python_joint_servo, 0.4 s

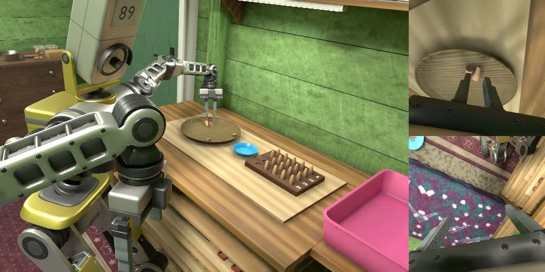R joints 159 75 -131 117 -65 107 -141, 318 -346 254, 0 0 -100, 0 100 0, 110. L joints 48 97 -70 44 -52 90 56, 217 693 65, 14 -33 -93, 92 39 0, 25. Torso joints 338. Base. Camera 487 -716 636, -18 88 -43, 97 23 6
right.servo_j([2.772, 1.311, -2.289, 2.038, -1.126, 1.861, -2.455])
right.gripper.move(0.110)
left.servo_j([0.836, 1.700, -1.229, 0.761, -0.910, 1.573, 0.981])
left.gripper.move(0.025)
torso.move(0.338)
base.move(0.000, 0.000, 0.000)

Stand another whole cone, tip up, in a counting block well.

left.servo_j([0.834, 1.699, -1.236, 0.766, -0.906, 1.563, 0.978])
